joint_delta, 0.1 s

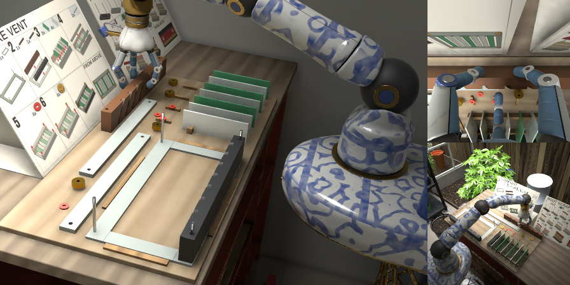R joints 4 64 -30 48 28 74 93, 665 -173 69, 0 0 -100, -50 -86 0, 60, tips 0 -38 147, 33 19 146, -33 19 146. Torso joints 537. Camera 147 1092 707, 19 -84 -51, -96 -28 9

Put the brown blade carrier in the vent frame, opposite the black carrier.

R500500500501500499500497t500502500i497498500m504498500
